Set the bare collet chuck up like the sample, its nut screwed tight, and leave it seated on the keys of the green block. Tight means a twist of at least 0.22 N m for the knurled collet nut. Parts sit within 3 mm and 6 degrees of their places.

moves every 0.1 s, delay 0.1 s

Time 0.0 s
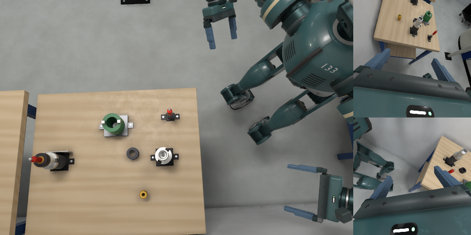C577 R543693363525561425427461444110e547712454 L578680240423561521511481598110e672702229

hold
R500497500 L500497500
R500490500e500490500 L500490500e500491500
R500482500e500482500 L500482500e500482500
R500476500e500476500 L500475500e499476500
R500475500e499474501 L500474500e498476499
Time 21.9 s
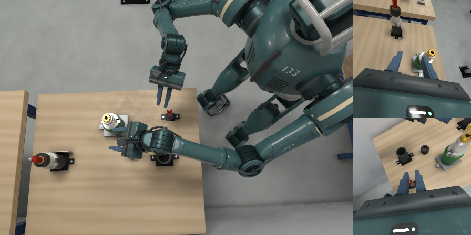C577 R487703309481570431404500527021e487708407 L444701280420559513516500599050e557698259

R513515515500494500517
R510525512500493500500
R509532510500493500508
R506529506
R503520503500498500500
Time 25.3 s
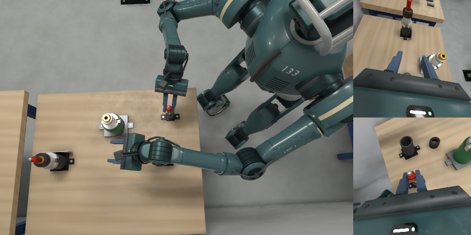C577 R491714306487571430402500518019e491713408 L443701266421561506508500600050e557694256

R466466494499512500500 L497497451500490498500
R458468493499513500500 L497497455500491498500
R453470493500513500500 L498497461500492498500
R449473492500514500500 L499498473500494499500
R447477491500514501500 L500499484500497499500
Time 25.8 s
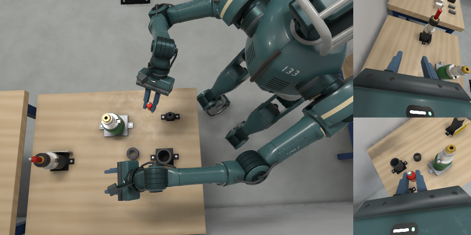C577 R473696303473571434408501539019e484705397 L442699243423564494492500600050e556686253

R445483491500515501500 L500499492
R444488492500514501500 L500499497500499500500
R446493492500513501500
R451497493500512501500
R464500494500509501500
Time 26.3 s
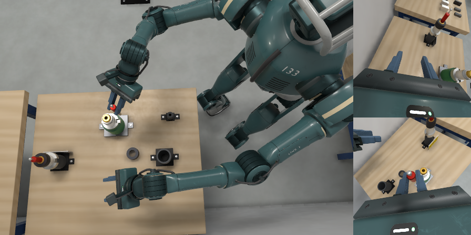C577 R445687299458571443420501560019e479696387 L442698238424564492489500599050e556684253

R477501497500506501500
R490501499
R497501499
hold
R500500500
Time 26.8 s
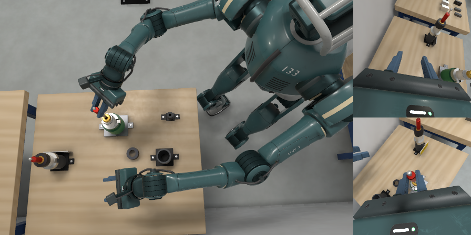C577 R434687297452570448426500568019e479694383 L442698238424564491489500599050e556684253

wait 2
R500503500499500500500
R500506500
R500507500
R501507500
R501507500
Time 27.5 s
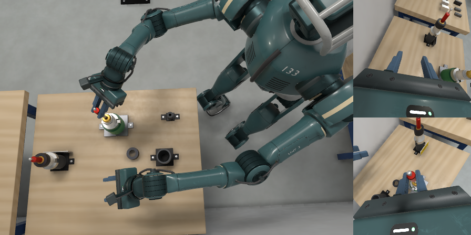C577 R434689297452570447426501568019e479695384 L442699238424564491489500599050e556684253

R500508500
R500511500
R500514500
R500517500
R500519500e505512503
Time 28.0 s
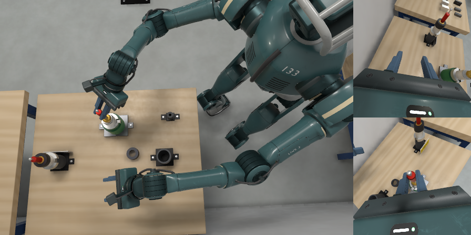C577 R434695297452570447426501568019e480698386 L442698238424564491489500599050e556684253

R501519500
R501516500
R500512500
R500508500
hold
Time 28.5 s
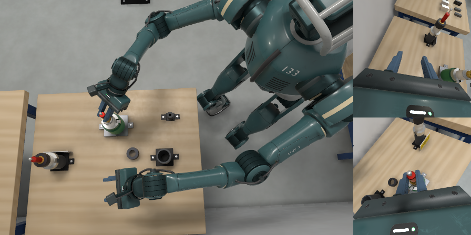C577 R434703297452570447426501568019e482702387 L442698238424564491489500599050e556684253

hold
R500500500
hold
R500500500500500499521
hold
R500500500500500500500
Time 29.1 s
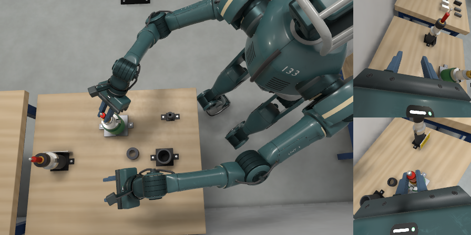C577 R434705296452570447426501568024e482703388 L442698238424564491489500599050e556684253

hold
R501500501
R503496504
R506491507
R511483512499499500500
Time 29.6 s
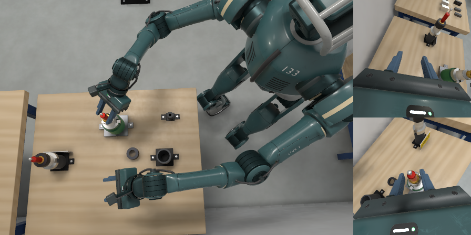C577 R434704297452570447426501568040e482703388 L442699238424564491489500599050e556684253

R515480514
R514484512500499501500
R512493505500499501507
R515504497499499501500
R521515490499499500514
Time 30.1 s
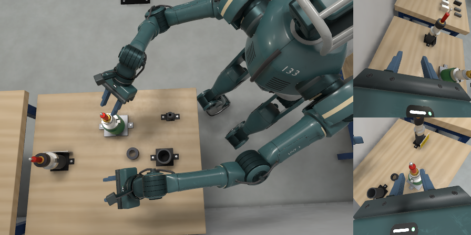C577 R441697302452569446425501567042e482701393 L442698238424564491489500599050e556684253

R526525483499498501500
R527534477499497501507
R525539473499497501500
R521541472499498501507
R516543471499498501500
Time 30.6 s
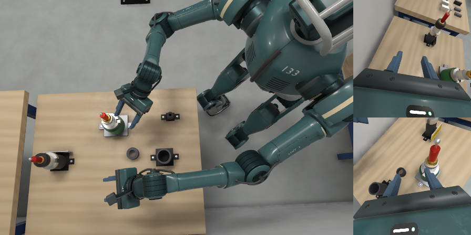C577 R453710293453567443423501564063e486710390 L442698238424564491489500599050e556684253

R513544471499498501505
R509542472499498501500
R507537475499499501500
R504526482499499501500
R502516489
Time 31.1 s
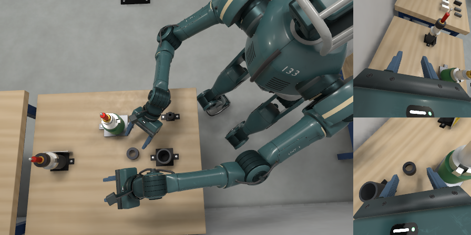C577 R459732278454566441421501562075e493719382 L442698238424564491489500599050e556684253

R500507496
R500503499
hold
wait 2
R498502497
R496505494500500500495
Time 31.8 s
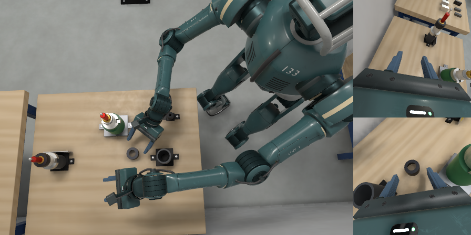C577 R459736276454565440421501561075e494720381 L442698238424564491489500599050e556684253

R493509490
R490512489500500501494
R489513487
R490512487
R492510490
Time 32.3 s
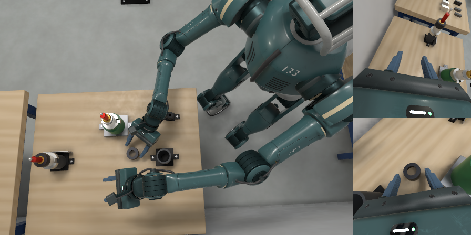C577 R455741271453565440421500561065e495720376 L442698238424564491489500599050e556684253

R494507493
hold
R499501499500500500497
hold
R500500500500500500460
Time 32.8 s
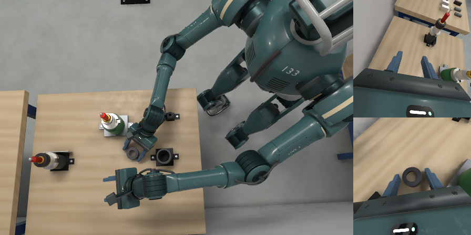C577 R452744267453565440421500561062e495720373 L442698238424564491489500599050e556684253

R500500500500500500460
R500500500500500500460
R500500500500500500490
R500500500500500500490
R500500500500500500490
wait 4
R500493500
R500485500
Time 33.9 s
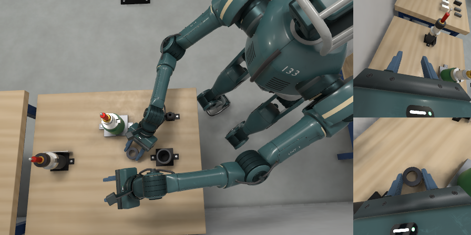C577 R452744267453565440421500561049e495720373 L442698238424564491489500599050e556684253

R499476500
R498470502500501500500
R496460505
R494454508
R492449511500501500500
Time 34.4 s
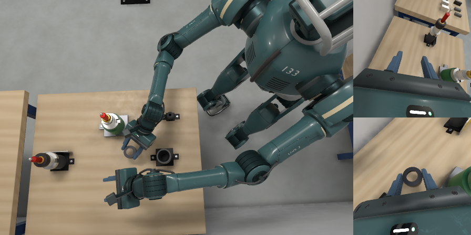C577 R452731268453565440421500562049e492716372 L442699238424564491489500599050e556684253

R491446512
R491445513
R490446514500501500500
R489447516
R488450518500501500500
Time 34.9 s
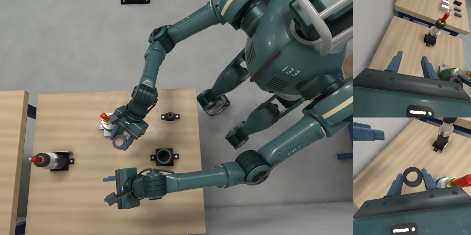C577 R448704275452565441422500563049e485704373 L442698238424564491489500599050e556684253

R489460517500501500500
R490472514500501500500
R490485514
R489494517500501500500
R485500525e499505517
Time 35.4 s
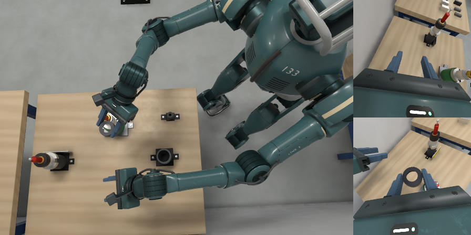C577 R442686283451565442423500564049e480695375 L442698238424564491489500599050e556684253

R481503530e499506523
R483504527
R488502518
R494501508500501500500 L500500500
R498500503
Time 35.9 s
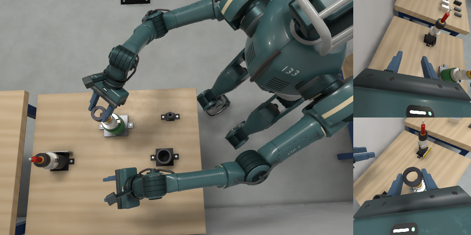C577 R435686296451565442423500564049e480697385 L442698238424564491489500599050e556684253

hold
hold
hold
R500504500
R500510501500499501500
R500517502
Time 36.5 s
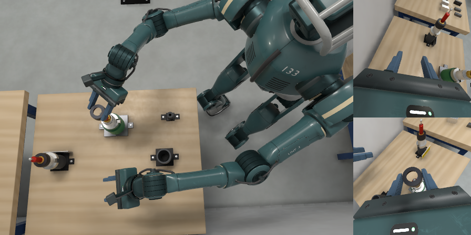C577 R434688297451565442424500565049e480697385 L442699238424564491489500599050e556684253

R501522502
R501524500
R500525500
R500525500
R501524500
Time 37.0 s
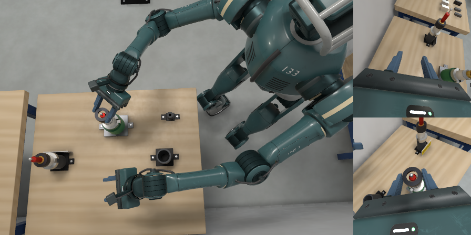C577 R434700297451565442423499564049e482703389 L442699238424564491489500599050e556684253

R501519500
R500514501
R500510501
R500509501
R500508500
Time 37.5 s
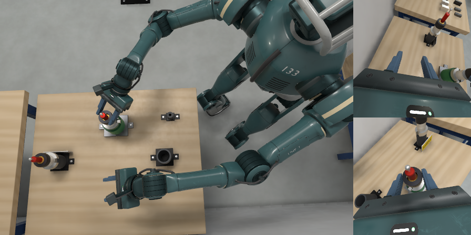C577 R434708297451565442423499564049e484707392 L442699238424564491489500599050e556684253

R500506500
R500503500
hold
hold
R500502500500500500515
hold
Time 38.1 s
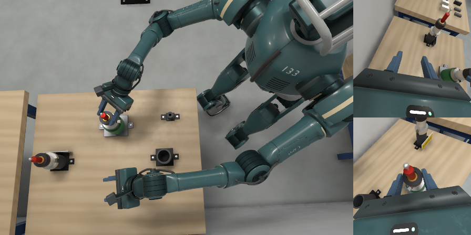C577 R434710297451564442423500564049e485708392 L442699238424564491489500599050e556684253

hold
hold
R500500500502499499500
R501500500506497497500
R501500500510495495500
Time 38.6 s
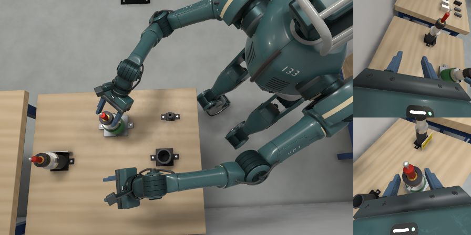C577 R434710297451565442423499564064e485708392 L442699238424564491489500599050e556684253

R501501500513493493500
R501501500514493492500
R502501500515493492500
R502500501515492492500
R501500501515492492500
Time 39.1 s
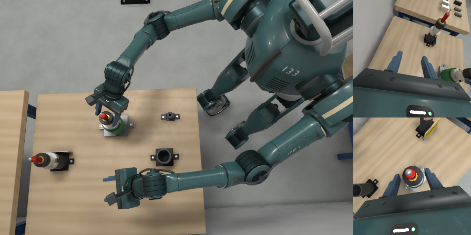C577 R435711297466582454416495554064e481699384 L442699238424564491489500599050e556684253

R501500502514492492500
R501500502514493492500
R501499502515493492500
R502499501515493492500
R501499502515492493500
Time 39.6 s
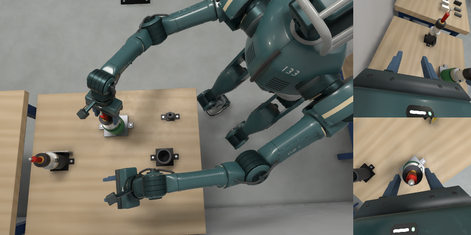C577 R435711298484595474409496541064e479688372 L442699238424564491489500599050e556684253

R501499502514492493500
R501498502513493493500
R501498502512494494500
R500498502509495496500
R500499501504495498500
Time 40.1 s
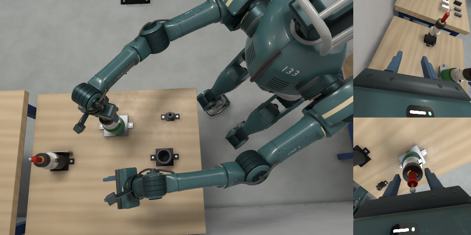C577 R436710299499600497404500528064e481676357 L442699238424564491489500599050e556684253

R500500501501495500500
R500500500500494500500
R500500500500495500500
R500500499
hold
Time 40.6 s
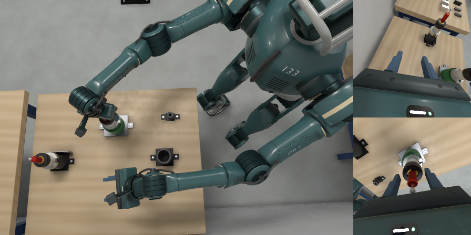C577 R436710299500600501402500518064e482674354 L442699238424564491489500599050e556684253

hold
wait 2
R498500499500500500496
R496500497500500500460
R497500498500500500460
R499500499500500500460
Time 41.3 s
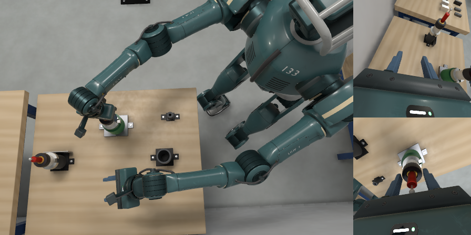C577 R435710298500600500402500518051e483673353 L442699238424564491489500599050e556684253

R499500500500500500490
R499500500500502501490
R499500500500510501490
R499500500500522501500
R499500499500535501500
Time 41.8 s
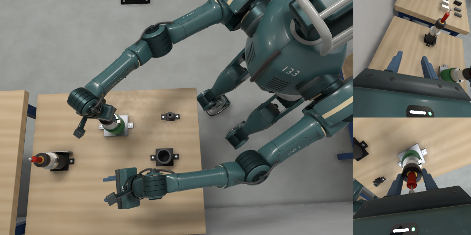C577 R435710298501600500403501523049e483672352 L442699238424564491489500599050e556684253

R499500500500546502500
R499500500500551502500
R499500500501552502500
R499500500501551502500
R499500501501551502500e501506497
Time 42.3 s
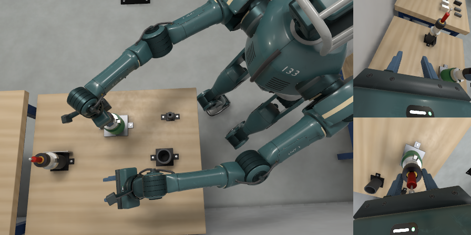C577 R435710298501600499447501585049e484673352 L442698238424564491489500599050e556684253

R499500501501552502500
R499500501502552502500
R499500502502552501500
R499500502502552501500
R499500502502552501500
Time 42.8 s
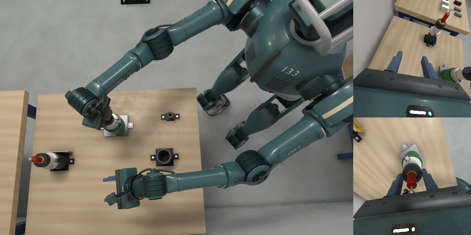C577 R435710297500600499536501593049e484675351 L442699238424564491489500599050e556684253

R499500502502551501500
R499500502501552501500
R500500502501552501500
R500500502501552501500e498497502
R500500502501550501500
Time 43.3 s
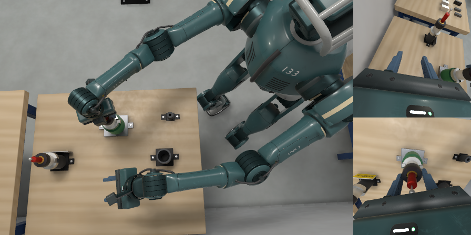C577 R435710298500600499596500527049e485676351 L442699238424564491489500599050e556684253

R499500502501541500500
R499500501501530500511
R500500501501517500500
hold
hold
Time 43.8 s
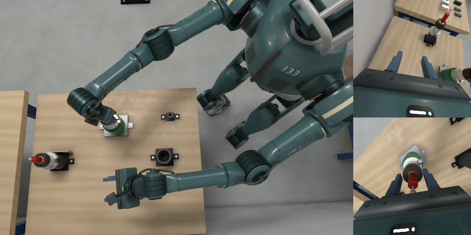C577 R434710298500600500593500464059e485674351 L442699238424564491489500599050e556684253

R500501500500498500500
R500501500500488500500
R500500500500476500500
R500499500500460499500
R500499500499449499500
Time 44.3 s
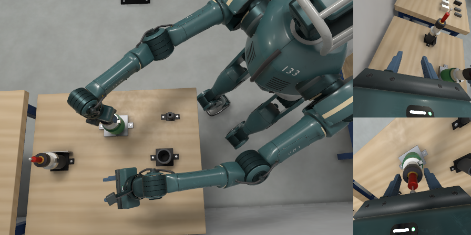C577 R435711298500600500598500479060e484674351 L442699238424564491489500599050e556684253

R500500500499444499500
R500501500500442499500
R500500500500442499500
R500499500500443499500
R499499500500443499500
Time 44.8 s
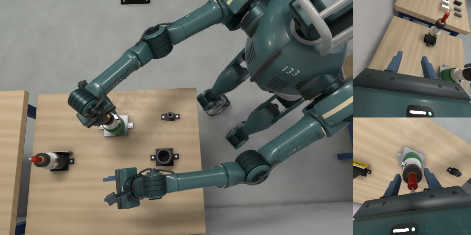C577 R435711298500600500572500570060e484673352 L442699238424564491489500599050e556684253

R500500500499442499500
R500500500499442499500
R500500500500442499500
R500500500500442499500
R500500500500443499500e500501498
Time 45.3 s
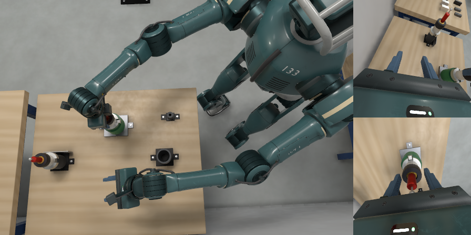C577 R435710298500600500476500597060e483672353 L442699238424564491489500599050e556684253

R499500501500443499500
R500500500500443498500
R500500500500443499500
R500500499500442499500
R500500500500442499500
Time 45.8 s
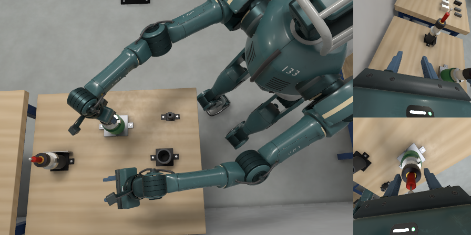C577 R435710298500600500405500530060e483671353 L442699238424564491489500599050e556684253

R500499500499442498500
R500500500499442498500
R499500500500443499500
R500500500500443499500
R500500500500442499500
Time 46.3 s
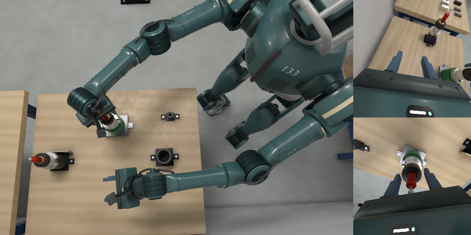C577 R434711298500600500426500433060e483670354 L442699238424564491489500599050e556684253

R500500500500442499500
R500500500500445499500
R500500500500454499500
R500500500500466499500
R500500500500482499500
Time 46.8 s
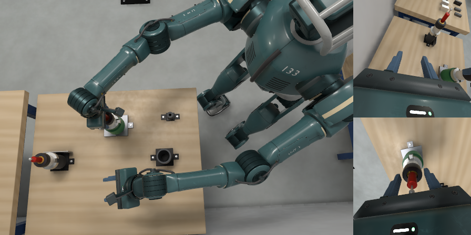C577 R435711298500600501514501401060e482669354 L442699238424564491489500599050e556684253

hold
R500500500500499500500
hold
hold
R502500499
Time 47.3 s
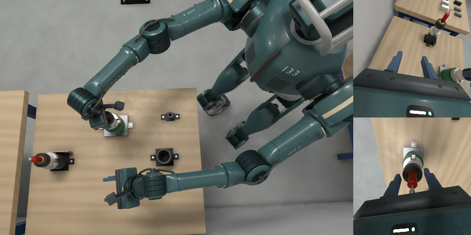C577 R435711298500600500531500405060e482668354 L442699238424564491489500599050e556684253

R503500499500500500460
R502500499500500500460
R501500500500500500460
R500500500500500500460
R500500500500500500490
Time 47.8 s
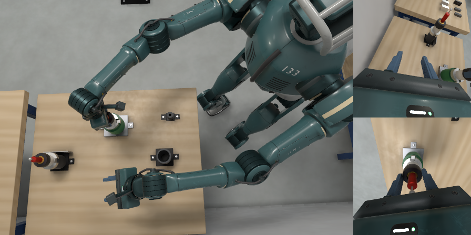C577 R435711298500600501530501405049e482669355 L442699238424564491489500599050e556684253

R500500500500500500490
R500500500500502500490
R500500500500512500500
R500500499500524500500e501504499 Le500500500
R500500499500538501500
R500500500500550501500
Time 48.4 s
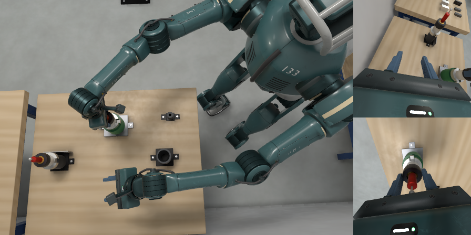C577 R435711298501600500514500401049e482669354 L442699238424564491489500599050e556684253

R500500500500556502500
R500500500500557502500
R500500500501557501500
R500500500501557501500
R500500500501557501500
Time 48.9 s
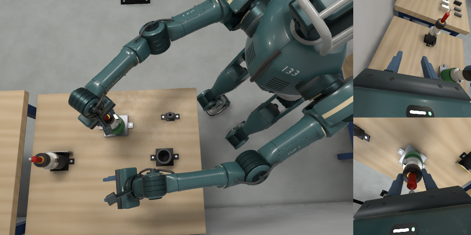C577 R435711298500600500427500432049e482670354 L442699238424564491489500599050e556684253

R500500501500557501500
R500500501500557501500
R500500500501557501500e501505498
R501500500501556501500
R501500500501557502500
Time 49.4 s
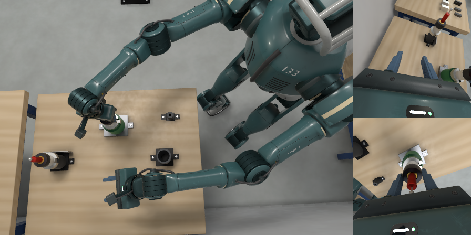C577 R435711298501600500404501526049e483671354 L442699238424564491489500599050e556684253

R500501501501557501500
R500501501501557501500
R500501501501557501500
R500501501502557501500
R501501501502557501500
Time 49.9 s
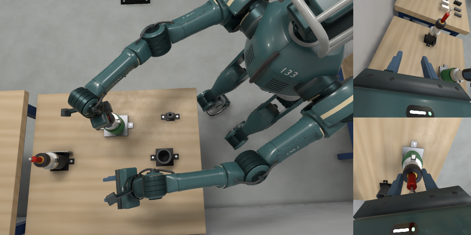C577 R435711297501600499482502598049e483673354 L442699238424564491489500599050e555685253

R501501501502557501500e503505495
R501501501502557501500
R501501501502557500500
R501501501502557500500
R501501501502557500500
